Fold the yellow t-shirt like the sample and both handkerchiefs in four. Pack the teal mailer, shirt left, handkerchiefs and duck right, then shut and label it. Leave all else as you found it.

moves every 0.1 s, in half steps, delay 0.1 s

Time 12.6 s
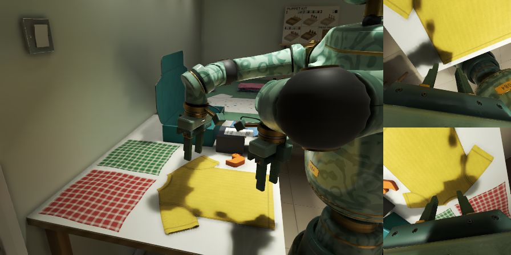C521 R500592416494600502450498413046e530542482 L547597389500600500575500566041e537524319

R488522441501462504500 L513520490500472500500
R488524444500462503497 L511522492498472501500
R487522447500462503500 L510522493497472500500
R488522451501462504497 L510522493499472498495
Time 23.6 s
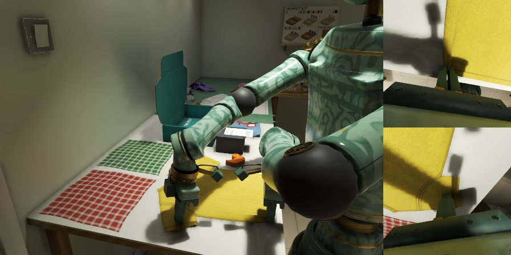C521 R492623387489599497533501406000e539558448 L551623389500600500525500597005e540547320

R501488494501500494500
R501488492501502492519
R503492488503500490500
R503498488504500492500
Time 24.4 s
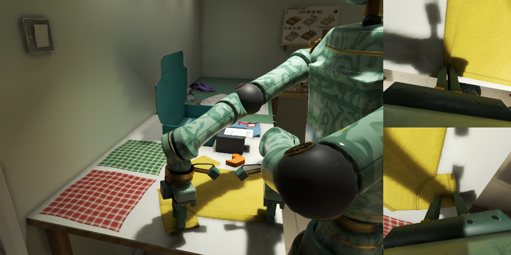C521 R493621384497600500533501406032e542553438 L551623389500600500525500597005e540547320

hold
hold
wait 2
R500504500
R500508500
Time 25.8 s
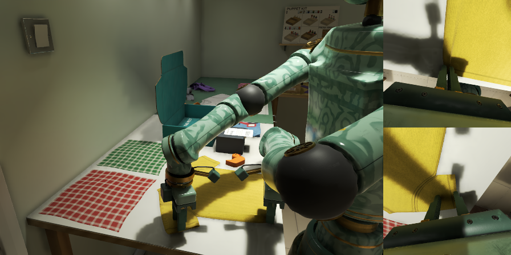C521 R493623384497600499533500406032e543553436 L551623389500600500525500597005e540547320

R500506500 L500506500
R501506502500500500495
R500506503
R498506507500500500496
R499506508
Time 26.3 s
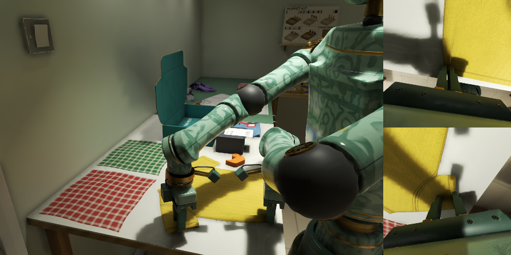C521 R493623384498600499533500406023e543553437 L551623389500600500525500597005e540547320

R499506508503500500496
R499506508
R499506508500500500495
R497506510
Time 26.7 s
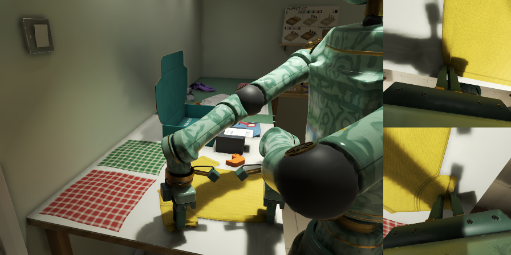C521 R493623385497600499533500406014e542554438 L551623389500600501525499597005e540547320

R497508510502500499497
R499506508503500500500
R499506508503502500496
R497508510
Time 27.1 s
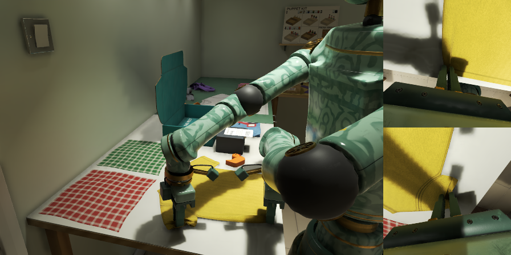C521 R492623386497600499533500406007e542554439 L551623389500600501525499597005e540547320

R498508507500500500497
R498506507
R498506507
hold
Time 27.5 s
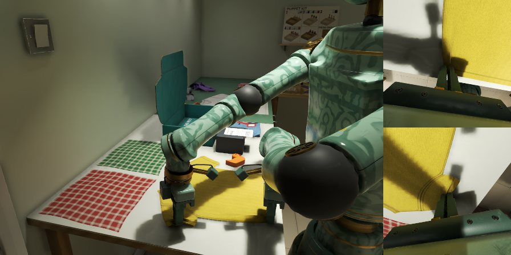C521 R492623387498600499533500406004e541555440 L551623389500600500525500597005e540547320

hold
R501508504
hold
hold
hold
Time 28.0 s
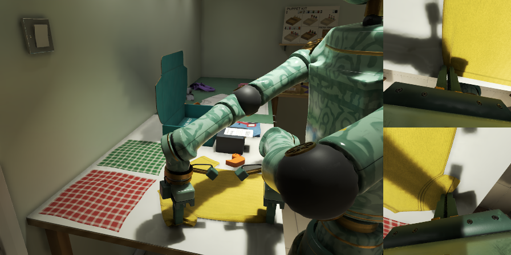C521 R492623387497600499533500406004e541555441 L551623389500600500525500597005e540547320

hold
R501502504500502500500 L500502500497498500500
R501496504500504500500 L500498500
R501488504497508500500 L501494502496500501500
R502480503493512500500 L501492502492500503500
R503472508490514500500 L501490502490500503500
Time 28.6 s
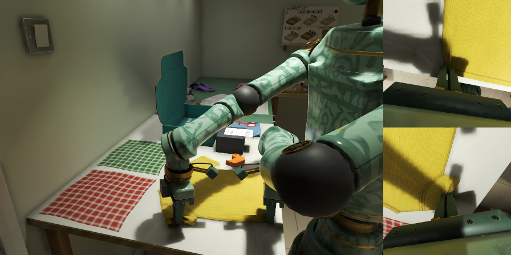C521 R492621388497600497529498404004e539556445 L551622389500600498525502597005e538546322

R505468514487518500500 L502486503488500504500
R507464520484522499500 L502484506487500502500
R511462524483522498500 L503484508485500504500
R511462532483522498500 L503484510485500504500
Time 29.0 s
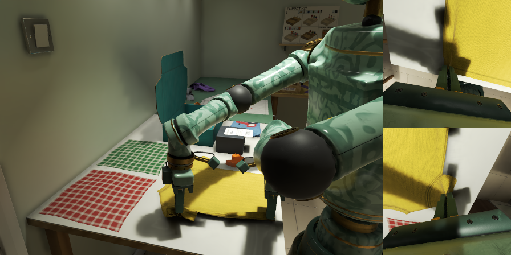C521 R493614391495599488515489402004e536558459 L551619390497599489524511596005e535543330

R513466538484524499490 L504484509485500504500
R512470543484524499500 L504486512485500504500
R515474546483524498500 L504488515485500504500
R514480549483524498500 L505490516484500502500
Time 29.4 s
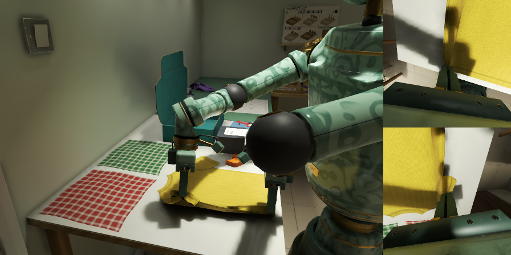C521 R495606400492597476497476403003e536561476 L552616392494597478524523594005e532541340

R516484551484524499500 L505490516484500505500
R515490554484524499500 L505492516484500505500
R515494554483524498500 L505494516485500504500
R515500554483524498500 L505498516487500502500
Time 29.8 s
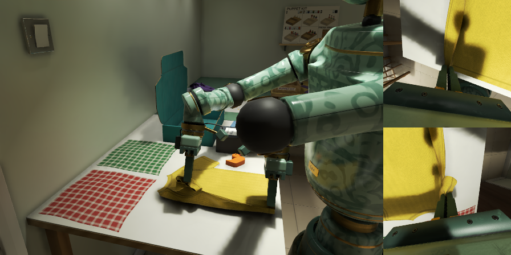C521 R498604410487594468482466408003e540564492 L553615396492594468523533592005e530539352

R517506552484524499500 L504500515485500504500
R514512549484524499500 L504502515485500504500
R513516548483524500500 L505502514485502504500
R512522543483524500500 L505506514485500504500
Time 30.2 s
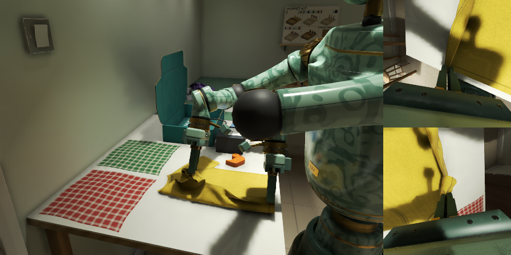C521 R501606423480589459464454419003e549569506 L554615399489590457522545587005e531538362

R512526539484522499500 L504508512485500504500
R510530533484524499500 L504510509485500504500
R508534527483524500500 L503510508485500504500
R506536521484522502500 L503510508486500505500
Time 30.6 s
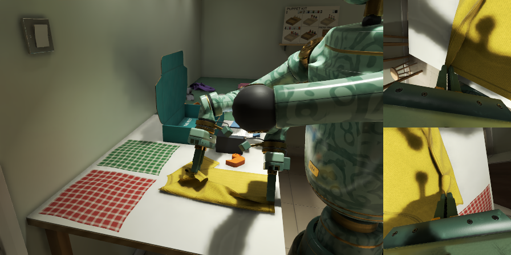C521 R503612430473584453451446432003e559574515 L554617401487584447520554581005e533539372

R505534514486520501500 L502510506488500504500
R504528509490518500500 L501510502490500503500
R504522505492514499500 L500508500492500503500
R501516502493508500500 L500506500496500501500
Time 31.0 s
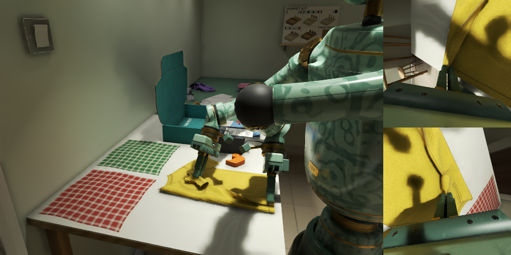C521 R503618432467580450444441442003e566578517 L555619402485580441519561577004e535541378

R500510500496506501500
hold
L500500500
L500500500498500501500
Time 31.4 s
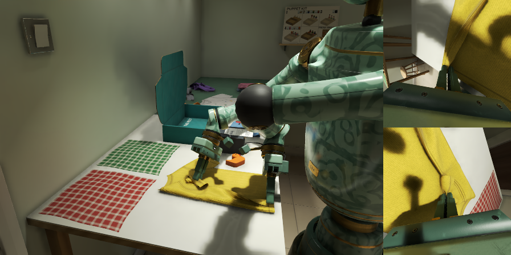C521 R503620432465579449442439446003e567579517 L555619402485579440519562576004e535541378

hold
hold
R497500492 L502500499
R493500488
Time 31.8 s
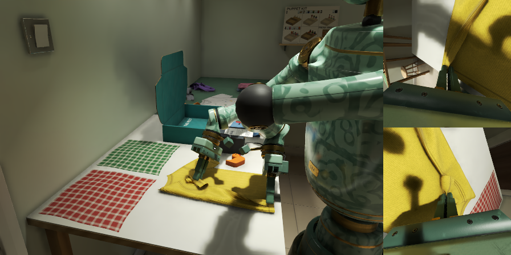C521 R503620432465579449442439446003e567579517 L555620402485578440519562576004e535541379

R492500486 L502502499
R492500489500500500514 L501502502500500500508
R495498494500500500509 L501500502
R500498500500500500508 L501496502500500500510
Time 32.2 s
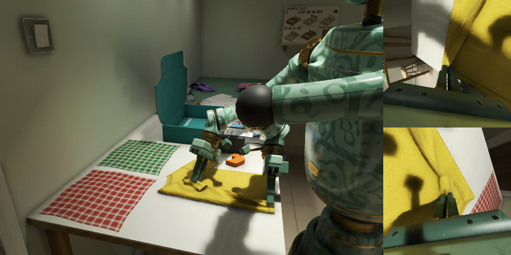C521 R501619430465579449442439446013e565579514 L555620402485578440519562576012e535541379

R506494505 L502492506
R512488513500500500514 L505490514500500500506
R520482523 L508482524
R524476529 L507476530
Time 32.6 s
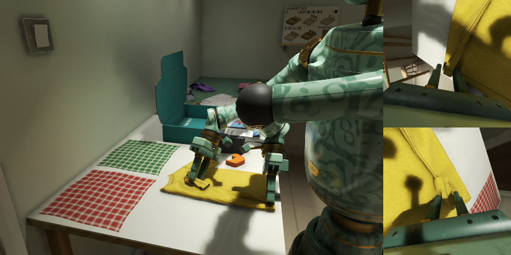C521 R503618432465579449442439446031e567578518 L555618404485578440519562576028e536540381

R520480523502500499500 L505480524503500500500
R511486514505502496500 L504486515506500498500
R505482514508502494500 L504486512510500497500
R508476521513502490500 L504480519513500498500
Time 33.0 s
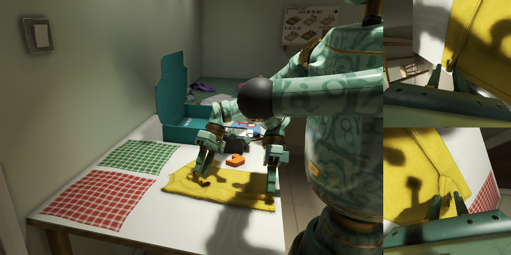C521 R506614436466580451441441445032e567575521 L556614409486580442519560578028e536538382

R513472530519502488500 L508474527518502497500
R515470536522502486500 L509472536522502493500
R514474542524502485500 L510476540525500494500
R515480546524504482500 L512482543527500492500
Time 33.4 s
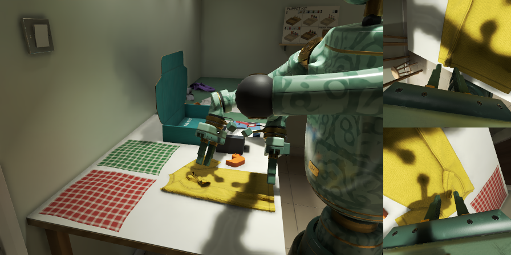C521 R509608444473590465435456438032e562568524 L558609416489589456522545586028e534536379

R516488551524504482500 L512490546528500494500
R513496553524502482500 L512498549528500494500
R511504554524502482500 L514502549530500493500
R512508556524502482500 L516506551530500493500e504540485
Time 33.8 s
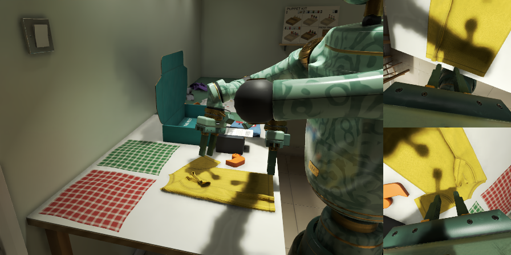C521 R512606453483596479430473434032e559561526 L560608425493596472524529593028e534540376

R512514556522502483500 L514510552530500493500
R510518553520502483500e498492504 L514514552527500492500
R508520547516502485500 L512516546522500493500
R506518538514502489500 L509516536519500496500
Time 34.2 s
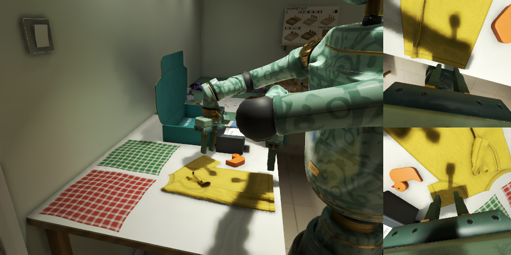C521 R514610464495600493426492433032e559559527 L563610436498600492525508596028e536548374

R503512528512500493500 L508512524513500498500
R502508516506500495500 L505506514509500498500
hold
L501500502
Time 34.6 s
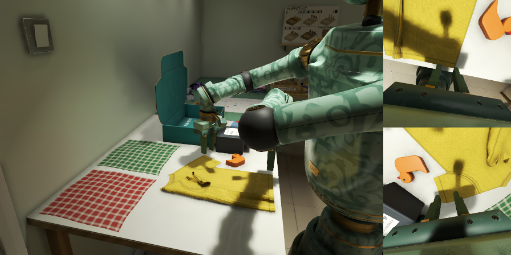C521 R515612469500600500426500433032e559558527 L564612440500600500525500597028e536551374

hold
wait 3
R498496494 L501498494498500501500
R498494487500498503495 L498496487497500502495
R494490475496494505500 L495494476494500502500
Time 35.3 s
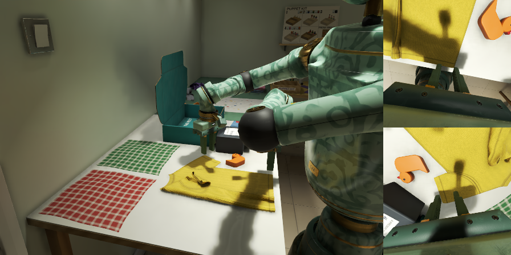C521 R514612469500600500426500433032e558558526 L565612440500600500525500597028e536551373

R491484462494492505492 L492492466491500502494
R486480448492490506500 L488490451490500503500
R482480436490488510492 L485488441487500502493
R479482426490486513500 L483490435482500503500
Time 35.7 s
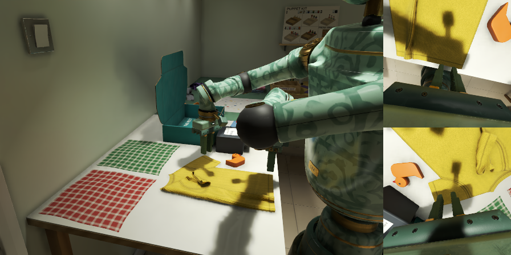C521 R512609460496600495430493428012e554559522 L562610432498600494525507597011e534547369

R480486420487486512497 L482494433481500504497
R479494416487490512500 L483498430482500506500
R478500411487492512500 L481500429484500505500
R479506408486494511500 L481504429482498503500
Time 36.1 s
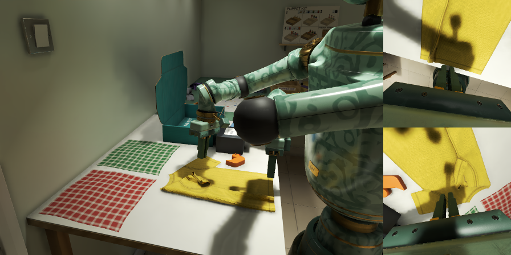C521 R507607443488598485438481424007e548563511 L558609417494598481524519595006e531541362

R478508411486494511493e488534441 L484508432482498503494
R483510428486494511500 L487512447482500503500
R489514448486496511500 L490514460484502505500
R494520472490498507500 L496516478488500504500
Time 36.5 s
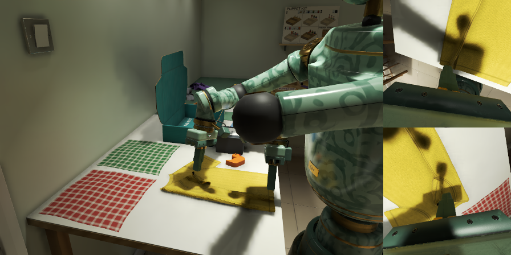C521 R503609425481595474444468424000e547569502 L555612404492594468523533592000e530539358

R499526488494500505500 L498520491494500502500
R500532497 L500524497496500501500
R502536499498500504500 L500524497
R502530499497500502500 L502520499498500501500
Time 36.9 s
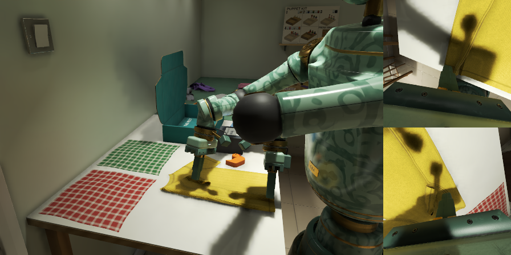C521 R502616423479593472445464425000e550573501 L554617402491593465523537590000e531541360

R503520500497500502500 L502516499498500501500
R504510505 L501510502
R506506508 L501504504
R508502511500502500500 L502502509
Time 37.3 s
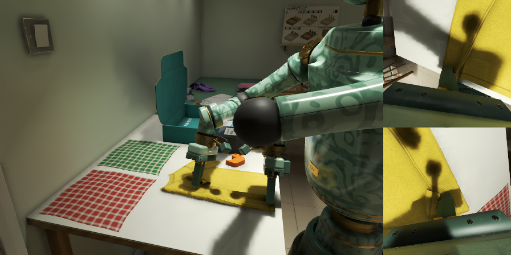C521 R503619424478593470445463425000e552575502 L554619402490593464523537590000e531543361

R511502514500504500500 L504502512
R514502519 L505500514
R516502525500502500500 L505500516
R518500527500502500500 L504502519
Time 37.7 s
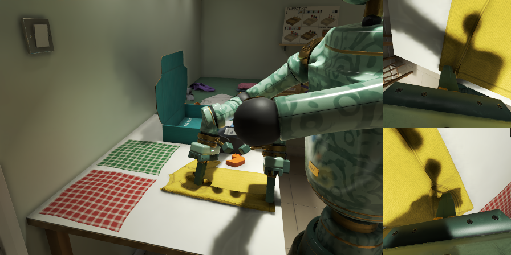C521 R505619427477593471444463426000e554575506 L555620405490593464523537590000e532543364

R517500530500502500500 L506502521
R518502531500502500500 L508500521
R517502532500502500500 L508500524
R515500534500502500500 L508500524
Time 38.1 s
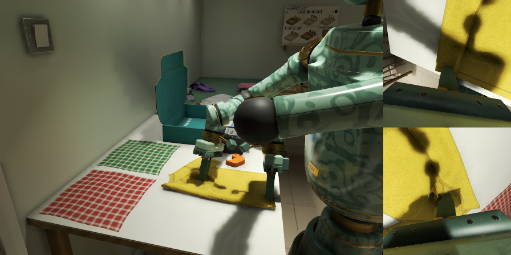C521 R509620434476593471442463427000e558575513 L556620409490593464523537590000e533544368

R515500534500502497500 L506500525
R514498535502504496500 L506498525502500499500
R509496536506504495514 L508496527506500498514
R507490540510506493508 L508490531513500498508
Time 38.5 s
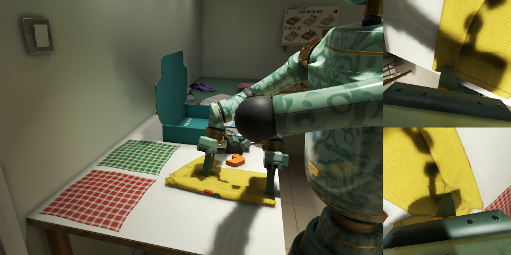C521 R511620441477593473440464428000e561572518 L558620415491593464523537590000e534545372

R506486541512508489500 L509486536518500497503
R505482544513508488500 L512484539518500497500e502512496
R504482545513506488507 L513484540516500495504
R504486545514506489500 L513486540516500495500
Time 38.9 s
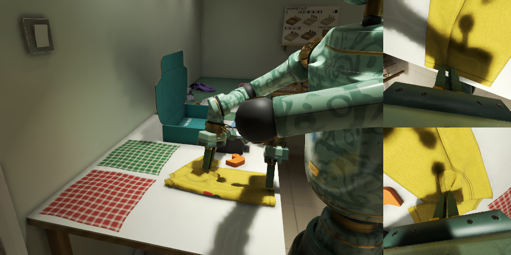C521 R512617450483597481434475429010e560567522 L560617422493597475524525594012e534547372

R505490544513506488500 L510492540516500495503
R506496541512506489500 L512498539515500496500
R506500541510506490505 L510500540513500498500
R506504541510504490500 L512502539513500498500
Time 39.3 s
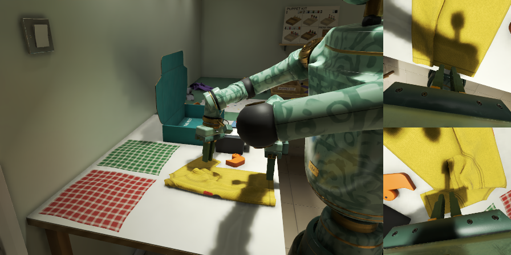C521 R514615460491599491429487430018e559563525 L562616432497599487525513596015e536549374

R507506540508504491500e506496508 L510504537513500498505
R506508535508504491500 L509506536513500498500
R504508532508504491504 L510508533510500497500
R502508526508504494500 L508508527509500498500
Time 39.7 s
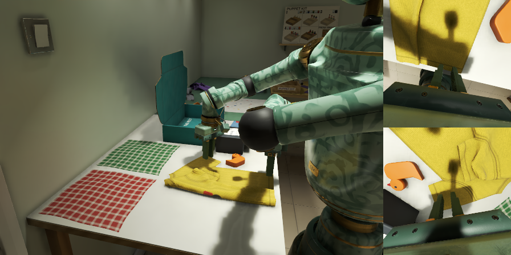C521 R515617468498600497427496432022e560562526 L564617440499600496525505597020e537553376

R503508520505502496500 L506506521509500498500
R504506515503502498500 L505504514
R503504508 L503504508
R501500502502500499500
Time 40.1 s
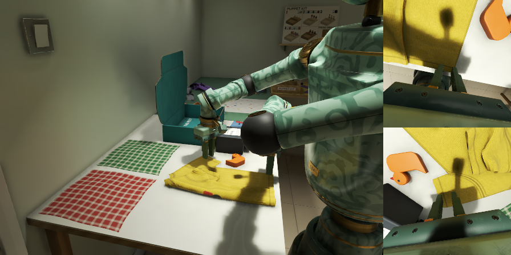C521 R515618471499600500426500433022e561562527 L565618443499600499525501597020e539555377

hold
hold
hold
R500498497 L500498500
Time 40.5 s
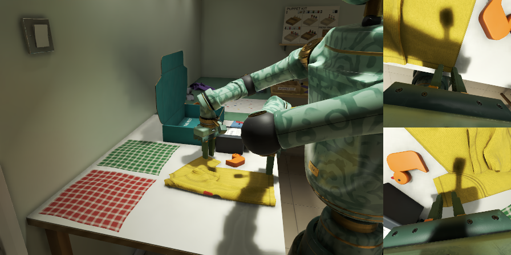C521 R515618471500600501426500433022e561562527 L565619443499600499525501597020e539555377

R499494496500496500497 L500494497502500499500
R497490490500494500500 L498490494
R492486483500490500497 L494488489500500500496
R490482477500486500500 L492484486500500500500
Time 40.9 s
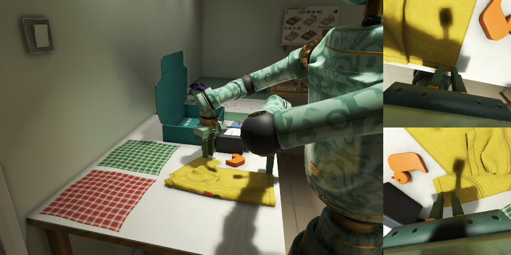C521 R514617469500600501429500430016e559561526 L565617442500600500525500597016e538554375

R488480471500484500496 L490482483500500500496
R485480464500482500500 L488484477
R483482458500480500500 L486486471500500500497
R481488454500478500500 L482490466
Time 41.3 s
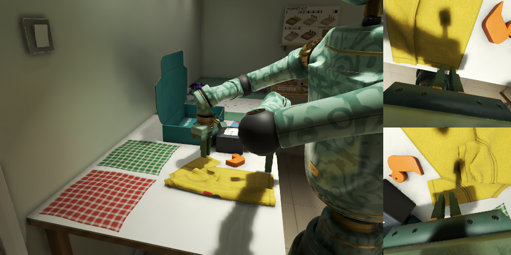C521 R511613461500600500439500421012e553561520 L562614437500600500525500597009e535552370

R478494451500478500496 L482494463502500499500
R475496444500476500500 L478498454
R472498436498476501500 L473500445
R469498433498476501500 L473502440
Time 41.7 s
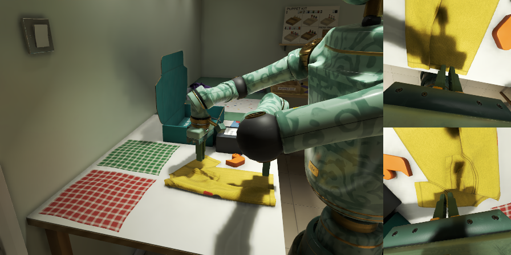C521 R506612450500600500453500412006e546562509 L557613428500600501525499597009e533550359

R470498437500474500494 L475504444498500501491
R476498448501474502500 L480504453
R484500462500478503500 L485506466
R490508477498486501500 L490510480
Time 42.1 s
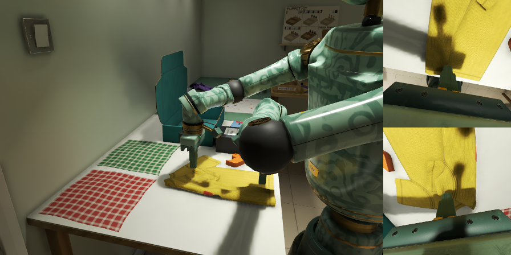C521 R501612438500600500470501405000e541562498 L552614418500600501525499597000e533549348

R493520488498492501500 L496518491
R497530492 L496524495
R498534494500498500500 L499526496
R498532494500498500500 L499524496
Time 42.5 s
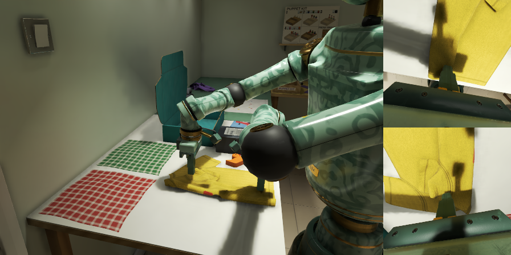C521 R500618436501600500474500404000e542566495 L551619416500600500525500597000e534551346

R498524494501496502500 L499518496
R498512491 L499510496
R497504490 L500502493
R496500485 L499500488
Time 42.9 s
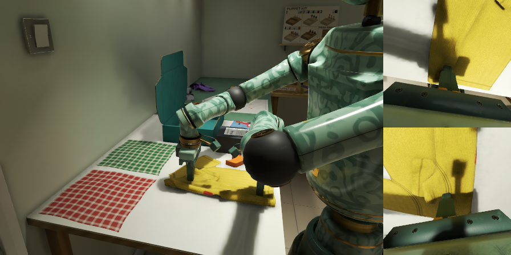C521 R499622435500600501475501403000e542567492 L551621415500600500525500597000e534553345

R495498484 L498500487
R495498484 L498500487
R495498484 L499498488
R495498484 L498498487
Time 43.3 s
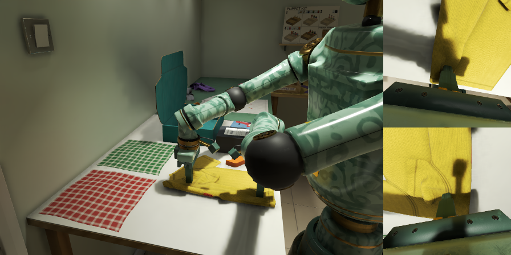C521 R498621431500600501475501403000e541567489 L550621412500600500525500597000e534552343

R495498484 L498500487
R495498484498500501500 L497500490
R496500488 L498500491
R497500492
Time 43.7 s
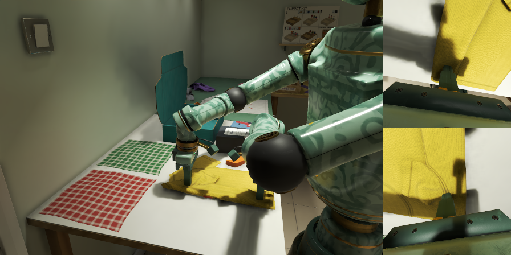C521 R497622428500600500475500403000e540567486 L549621410500600500525500597000e535552340

R501498494 L500498497
R500498497 L500498497
hold
L500500500
